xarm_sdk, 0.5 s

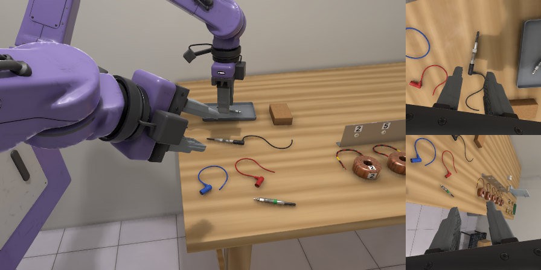R 410 91 263, 55 61 -57, 38 43 82, 40. L 442 412 123, 0 0 -100, 21 98 0, 34. Camera 450 -255 494, -9 81 -57, 100 8 -4
right.set_servo_cartesian([410.0, 90.8, 263.0, 124.7, 0.2, 138.1])
right.set_gripper_position(363)
left.set_servo_cartesian([442.4, 411.7, 123.0, -179.7, 0.0, 168.1])
left.set_gripper_position(306)

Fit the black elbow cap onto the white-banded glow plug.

finish()
